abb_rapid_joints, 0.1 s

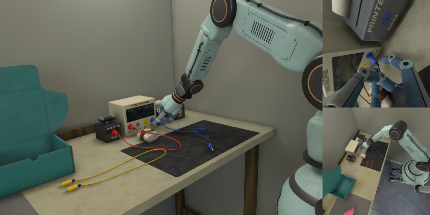R joints 17 50 85 -87 -24 -100, 700 -127 45, 67 19 -71, -74 10 -67, 32, tips 0 28 101, 21 9 145, -19 8 146. Torso joints 290. Base. Camera -155 630 391, 71 -66 -24, -69 -73 -5
MoveAbsJ [17.4,50.0,84.9,-86.9,-24.0,-99.8], vmax, fine, tool0;
g_MoveTo 31.8;
Set_thumb [0.0,28.1,100.9];
Set_index [20.7,9.5,145.3];
Set_middle [-19.1,8.5,145.7];
Set_torso [290.1];
Set_base [0.0,0.0,0.0];

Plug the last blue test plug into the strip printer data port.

g_MoveTo 31.3;
Set_thumb [0.0,28.0,100.8];
Set_index [18.2,10.8,146.6];
Set_middle [-18.1,10.1,146.9];
Set_base [0.2,0.0,0.0];
